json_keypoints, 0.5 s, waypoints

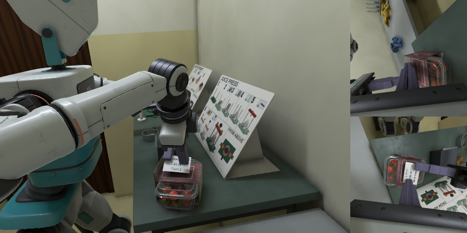R 421 -236 128, 13 41 -90, 28 86 43, 0. L 382 -185 111, -28 -82 -50, 16 48 -87, 0. Base. Camera 356 -748 424, 9 94 -32, 99 -12 -6
{"right": {"points": [405.3, -284.6, 237.0, 418.6, -244.5, 124.2, 424.1, -227.3, 132.8]}, "left": {"points": [415.7, -87.1, 171.5, 383.9, -180.6, 102.6, 380.6, -190.2, 120.0]}, "base": [0.0, 0.0, 0.000]}

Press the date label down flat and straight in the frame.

{"right": {"points": [410.8, -269.6, 209.6, 423.2, -230.6, 96.4, 428.9, -213.1, 104.9]}, "left": {"points": [417.7, -87.6, 157.6, 385.9, -181.1, 88.7, 382.7, -190.7, 106.1]}}
